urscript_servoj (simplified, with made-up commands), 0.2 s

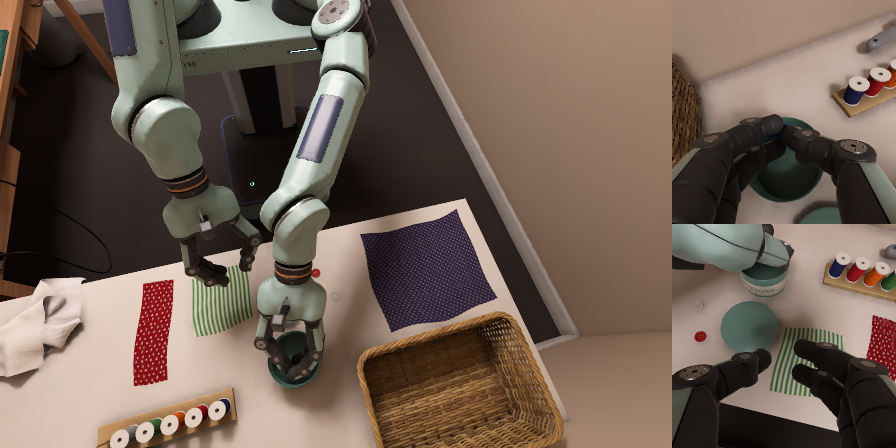R joints -39 56 -50 93 50 24 34, 778 -141 113, 52 6 -85, 18 -98 4, 23, tips 0 -25 176, 15 20 178, -15 20 178. L joints -6 87 43 31 108 -42 -58, 966 -68 84, 70 -22 -68, -36 -93 -6, 0, tips 0 9 176, 15 -10 177, -15 -9 178. Torso joints 542. Camera 962 -22 691, -36 16 -92, 26 96 7
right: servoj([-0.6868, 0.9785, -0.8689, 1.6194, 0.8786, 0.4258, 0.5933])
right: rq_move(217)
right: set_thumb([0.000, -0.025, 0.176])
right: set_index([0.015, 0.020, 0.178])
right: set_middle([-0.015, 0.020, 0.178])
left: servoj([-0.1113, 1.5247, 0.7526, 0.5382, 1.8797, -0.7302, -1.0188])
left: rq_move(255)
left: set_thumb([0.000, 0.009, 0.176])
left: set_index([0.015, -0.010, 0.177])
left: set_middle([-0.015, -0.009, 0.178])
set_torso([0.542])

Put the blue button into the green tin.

right: rq_move(218)
right: set_thumb([0.000, -0.025, 0.177])
right: set_index([0.015, 0.021, 0.178])
right: set_middle([-0.015, 0.019, 0.178])
left: servoj([-0.1112, 1.5251, 0.7524, 0.5378, 1.8794, -0.7293, -1.0191])
left: set_thumb([0.000, 0.006, 0.174])
left: set_index([0.015, -0.008, 0.176])
left: set_middle([-0.015, -0.006, 0.176])
